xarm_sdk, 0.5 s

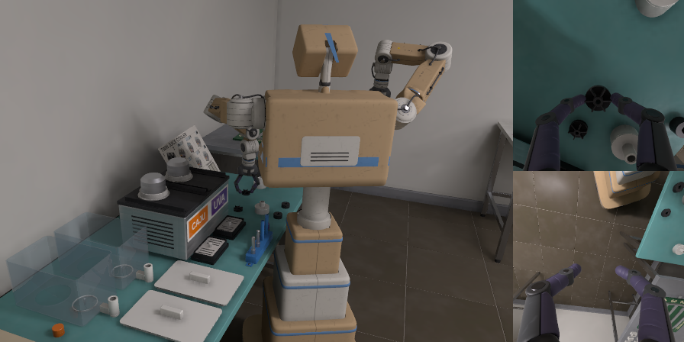R 350 -330 422, 9 -2 -100, 30 95 1, 52, tips 0 -35 146, 0 34 146. L 428 223 56, 15 3 -99, 9 -100 -2, 37, tips 0 26 146, 0 -27 146. Base. Camera -1353 368 868, 92 -10 -37, -10 -99 3
right.set_servo_cartesian([349.8, -330.1, 421.5, 179.6, 5.1, 162.6])
right.set_gripper_position(349)
right.move_thumb(0.0, -34.6, 145.7)
right.move_index(0.0, 33.8, 146.4)
left.set_servo_cartesian([428.2, 222.7, 56.1, -178.9, -8.9, 4.8])
left.set_gripper_position(247)
left.move_thumb(0.0, 26.4, 146.0)
left.move_index(0.0, -26.9, 146.1)
base.move(0.0, 0.0, 0.0)

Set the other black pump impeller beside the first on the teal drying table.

right.set_servo_cartesian([349.6, -329.7, 421.6, 179.7, 5.1, 162.6])
right.move_thumb(0.0, -34.7, 145.8)
right.move_index(0.0, 34.0, 146.4)
left.set_servo_cartesian([428.0, 222.0, 15.9, -179.2, -9.2, 4.4])
left.set_gripper_position(145)
left.move_thumb(0.0, 20.7, 144.7)
left.move_index(0.0, -19.0, 144.5)
